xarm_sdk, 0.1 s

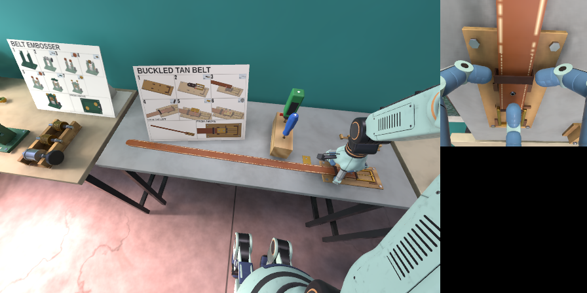R 379 -198 17, 0 -24 -97, 89 -45 12, 48, tips 0 -35 138, 29 18 135, -23 14 131. Base. Head 9 57. Camera 48 220 607, 53 8 -84, 15 -99 0
arm.set_servo_cartesian([378.6, -198.2, 17.0, 173.2, 12.3, 61.9])
arm.set_gripper_position(288)
arm.move_thumb(0.0, -35.2, 137.5)
arm.move_index(28.6, 18.2, 135.0)
arm.move_middle(-23.5, 13.6, 130.6)
base.move(0.0, 0.0, 0.0)
head.move(8.5, 57.3)

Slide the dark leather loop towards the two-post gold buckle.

arm.set_servo_cartesian([378.6, -198.2, 26.0, 173.2, 12.3, 61.9])
arm.set_gripper_position(357)
arm.move_thumb(0.0, -38.2, 140.5)
arm.move_index(32.6, 19.2, 140.0)
arm.move_middle(-31.5, 18.6, 139.6)
